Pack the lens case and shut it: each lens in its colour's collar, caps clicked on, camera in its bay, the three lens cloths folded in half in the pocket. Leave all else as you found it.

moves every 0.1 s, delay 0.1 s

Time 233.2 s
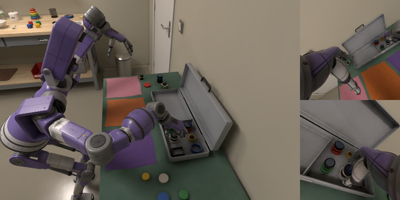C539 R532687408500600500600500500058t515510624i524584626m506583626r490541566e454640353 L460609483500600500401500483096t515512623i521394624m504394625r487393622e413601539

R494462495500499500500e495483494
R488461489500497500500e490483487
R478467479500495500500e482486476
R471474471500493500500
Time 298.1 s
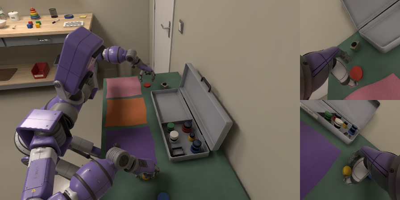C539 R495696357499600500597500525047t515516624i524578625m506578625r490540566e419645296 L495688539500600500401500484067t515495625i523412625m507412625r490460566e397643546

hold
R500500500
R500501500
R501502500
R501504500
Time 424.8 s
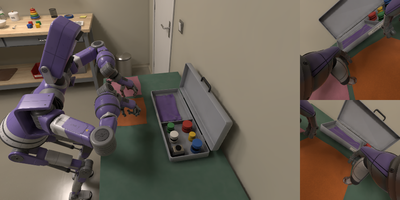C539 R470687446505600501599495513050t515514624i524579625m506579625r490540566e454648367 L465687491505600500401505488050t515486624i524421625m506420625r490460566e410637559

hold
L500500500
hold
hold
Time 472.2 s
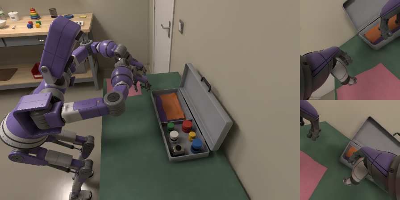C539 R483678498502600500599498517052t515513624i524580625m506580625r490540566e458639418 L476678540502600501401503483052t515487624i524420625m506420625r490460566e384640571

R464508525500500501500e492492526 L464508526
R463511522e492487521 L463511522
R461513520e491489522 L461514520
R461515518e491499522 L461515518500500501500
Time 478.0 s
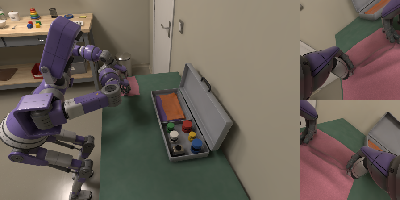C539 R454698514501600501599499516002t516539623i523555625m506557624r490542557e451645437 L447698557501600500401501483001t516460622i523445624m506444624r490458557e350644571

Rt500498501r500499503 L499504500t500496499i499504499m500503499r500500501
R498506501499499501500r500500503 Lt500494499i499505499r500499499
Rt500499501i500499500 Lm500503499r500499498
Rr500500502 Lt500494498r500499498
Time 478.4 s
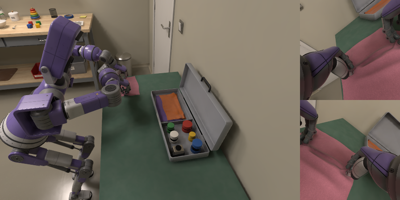C539 R454698514501600501599499516004t516537624i523555625m506557625r490541562e451645437 L447698557501600500401501483000t516460623i523446625m506445624r490458559e350644571

L499504501i499506498m500503499
Lt500494498r500500499
hold
Rr500499501
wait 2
R499502501
R498502501 Lm500503499
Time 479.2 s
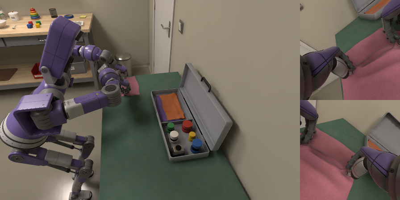C539 R454698514501600501599499517004t516537624i523555625m506557625r490540565e451645437 L447697557501600500401501483000t516460623i523446625m506446624r490457556e350644571

R498500501
R497498500i500499500 Lt500493498
R498495500
R500494500
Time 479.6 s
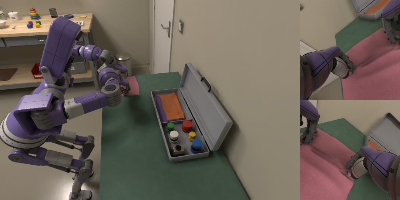C539 R453697514500600500599500517005t515536624i524554625m506557625r490540565e451644437 L447697557501600500401501483000t516459623i523447625m506446624r490457556e350644571

R501494500t500498500i500505500m500502501r500500501
Rt500496500i500507500m500504501
R500498501
hold
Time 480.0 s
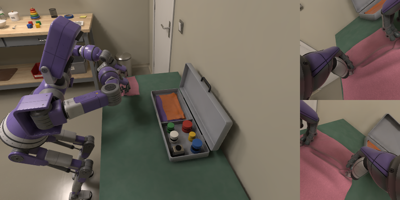C539 R454695514500600500599500517011t515533624i524559625m506560625r490540565e451643437 L447697557501600500401501483000t516459623i523447625m506446624r490457556e350644571

hold
L500500500500500500500
hold
hold
Li499506499
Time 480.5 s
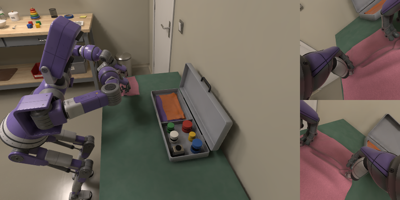C539 R454695514500600500599500517014t515532624i524561625m506561626r490540566e451643437 L447697557501600500401501483000t516459623i523447625m506447624r490457556e350644571

hold
Lt500493497i499506498m500503499
Lt501492497i499506498m500503499
Rt500495500i500506500m500505500
Rt500489500i500511500m500511500
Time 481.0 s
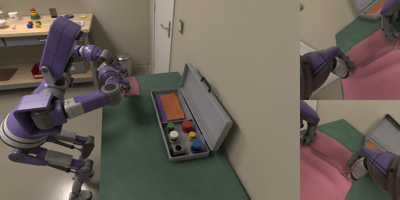C539 R454695514500600500599500517014t515532624i524561625m506562626r490540566e451643437 L447697557501600500401501483000t516459623i523448625m506447624r490457556e350644571

R499499500t500485500i500515500m500515500
Rt500486500i500514500m500514500
R498499500
hold
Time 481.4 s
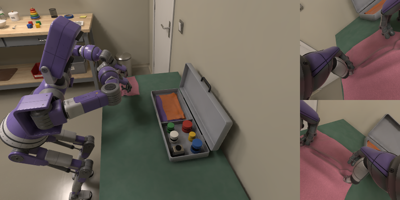C539 R453695514500600500599500517050t515515624i524579625m506580626r490540566e451643438 L447697557501600500401501483000t516459623i523448626m506447624r490457556e350644571

R499499500i500501500
R499499500
hold
R498500501
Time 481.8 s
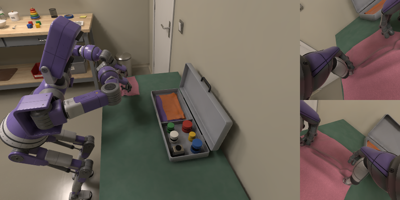C539 R453694514500600500599500517052t515513624i524580625m506581626r490540566e451643438 L447697557501600500401501483000t516459623i523448626m506447624r490457556e350644571

R499501501
hold
R500501500
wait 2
R500502500
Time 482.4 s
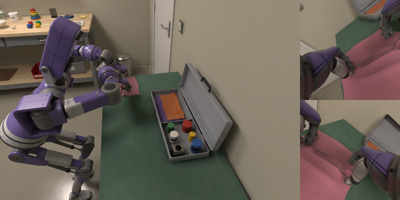C539 R452694514500600500599500517052t515513624i524580625m506581626r490540566e451643438 L447697557501600500401501483000t516459623i523448626m506447624r490457556e350644571

R500504500
R500506500
R500505500
R500503500
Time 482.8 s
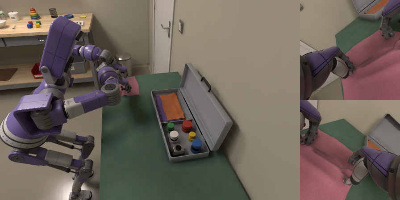C539 R452696514500600500599500517052t515513624i524580625m506581626r490540566e451643438 L447697557501600500401501483000t516459623i523448626m506447624r490457556e350644571

hold
hold
hold
R500501501
R500502501
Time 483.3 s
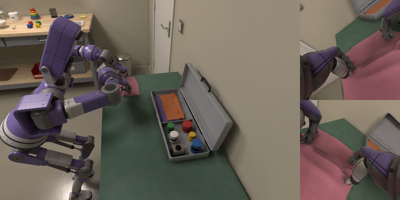C539 R452697514500600500599500517052t515513624i524580625m506581626r490540566e451644438 L447697557501600500401501483000t516459623i523448626m506447624r490457556e350644571

R500504500
R500504500
R500504500
R499504500500500500500
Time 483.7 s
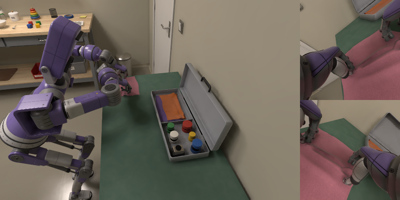C539 R452698515500600500599500517052t515513624i524580625m506580625r490540566e451644438 L447697557501600500401501483000t516459623i523448626m506447624r490457556e350644571

Lm499503499
hold
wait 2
Rt500506500i500494500m500495500
Rt500511500i500489500m500489500
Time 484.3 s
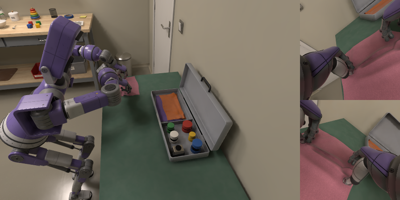C539 R452698515501600500599499517051t515513624i524579625m506580625r490540566e451644438 L447697557501600500401501483000t515459623i523448626m506448624r490457556e350644571

Rt500512500i500488500m500488500
Rt500499500i500488500m500501500
Rt500504499i500498499m500497499
Rt501513498i499497499m500493498r500501498
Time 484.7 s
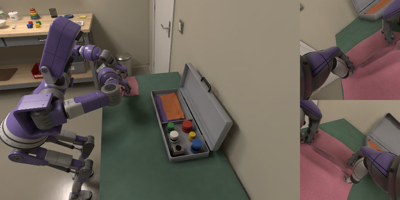C539 R452697515501600500599499517038t515518624i524566626m506576625r490540566e451644438 L447697557501600500401501483000t515459623i523448626m506448624r490457556e350644571

Rt502520496i499494498m500489498r500500497
Rt502521496m500490498r500500497
Rt502518496i499493499m500493499r500500497
Rt501510498i499494499m500494499r500500497
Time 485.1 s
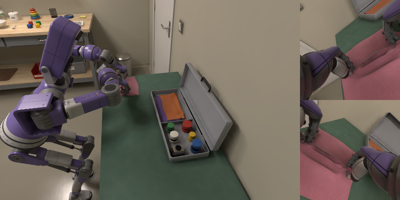C539 R452698515500600500599500517012t516536621i523561624m506565623r490540562e451645438 L447697557501600500401501483000t515459623i523448626m506448624r490457556e350644571

R500503499t500506499i500493499m500495499r500500497
R499504499t500505499i500493498m500495499r500501497
Rt500505499i499492499m500496500r500501497
R498504500t500505499m500496500
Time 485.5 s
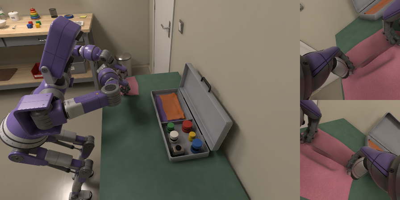C539 R453698514501600501599499517000t517543620i523558624m506558622r490541558e451644438 L447697557501600500401501483000t515459623i523448626m506448624r490457556e350644571

Ri499492498r500501498
Rt499501500i499493498
Rt499498501i500494499m500499500r500501499
R498504500t499495502i500496500m500500501
Rt499494502m500501501r500501500
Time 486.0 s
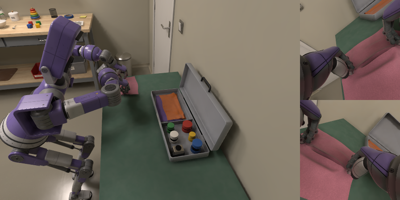C539 R453698515501600501599499516000t517544620i523557625m506557623r490542556e451644438 L447697557501600500401501483000t515459623i523448626m506448624r490457556e350644571

Rt499495502r500500502
Rt499496502i500498500m500501501r500499503
Rm500501501r500498504
Rt500497501r500499504
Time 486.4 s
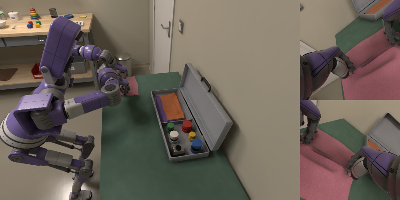C539 R453698514501600501599499516003t516538623i523556625m506558624r490542558e451644438 L447697557501600500401501483000t515459623i523448626m506448624r490457556e350644571

hold
Rr500500503
Rt500502500i500496499m500498500
R497504500t500506499i499494498m500496499r500500499
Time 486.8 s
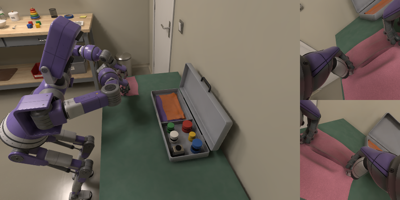C539 R453697514501600501599499516004t516538623i524556626m506558625r490541563e451644438 L447697557501600500401501483000t515459623i523448626m506448624r490457556e350644571

Rt500508497i499493497m500495498r500500497
Rt500507497i499492497
Ri499493498m500497499r500500497
hold
